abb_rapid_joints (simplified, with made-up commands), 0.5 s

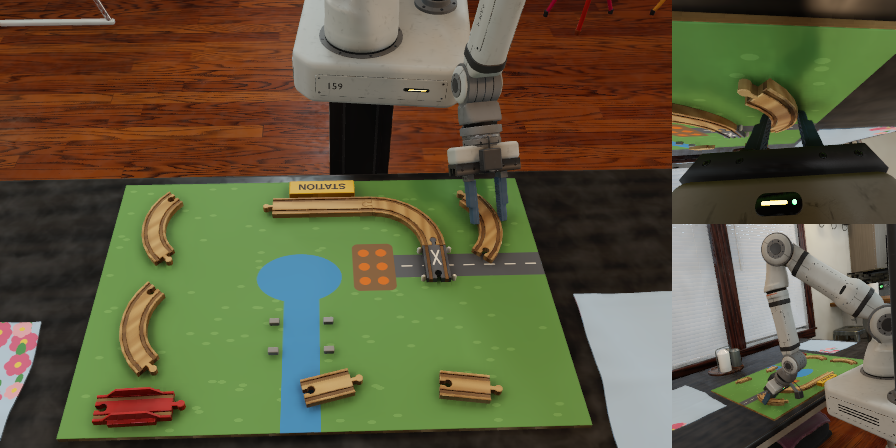R joints -43 44 143 26 -48 4, 425 242 26, 65 17 -74, -24 97 0, 38. Torso joints 509. Camera 1204 45 828, -68 -6 -74, -8 100 0
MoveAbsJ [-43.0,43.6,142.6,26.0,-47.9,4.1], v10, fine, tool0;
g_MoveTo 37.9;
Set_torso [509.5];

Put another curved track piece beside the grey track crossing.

MoveAbsJ [-42.6,39.3,143.2,28.1,-44.4,1.8], v40, fine, tool0;
g_MoveTo 27.5;
